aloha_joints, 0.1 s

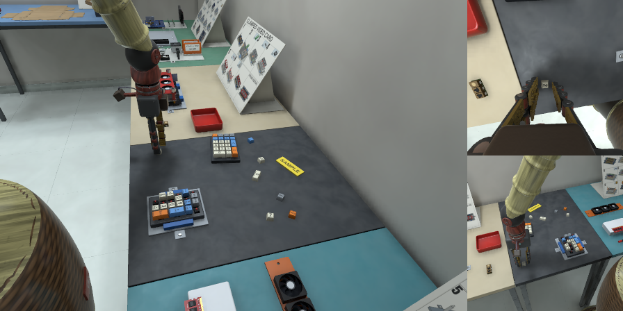R joints -45 20 41 91 0 28 61, 405 376 35, 0 0 -100, -27 -96 0, 31. Torso joints 244. Camera 349 -346 552, 31 72 -62, 93 -37 5
[-0.788, 0.347, 0.710, 1.587, -0.008, 0.490, 1.072, 0.23, 0.244]

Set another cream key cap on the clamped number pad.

[-0.788, 0.364, 0.714, 1.575, -0.009, 0.483, 1.073, 0.08, 0.244]
